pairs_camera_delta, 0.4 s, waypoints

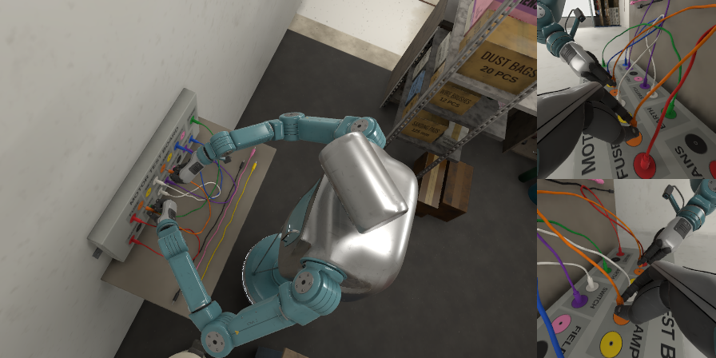R -330 -23 1241, -77 -3 64, -38 83 -42, 1, tips 15 36 124, 16 59 125, 7 44 66. L -385 102 1176, -81 -4 59, -34 84 -42, 1, tips 15 -34 125, 17 -56 126, 7 -45 65. Base. Camera 1346, 14 -40 -91

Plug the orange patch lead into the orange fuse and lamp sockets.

R: position x=-10 y=-5 z=+0 rotation rx=-0.9 ry=+1.5 rz=-0.3 grip=-1 thumb thumb_x=+1 thumb_y=+4 thumb_z=-1 index index_x=+1 index_y=-4 index_z=-1 middle middle_x=+0 middle_y=+0 middle_z=+0 | L: position x=-9 y=-4 z=+1 rotation rx=-0.1 ry=+0.0 rz=-0.9 grip=-1 thumb thumb_x=+1 thumb_y=-9 thumb_z=-3 index index_x=+1 index_y=+9 index_z=-3 middle middle_x=+0 middle_y=+0 middle_z=+0 | base forward=+0 left=+0 turn_left=+0.0
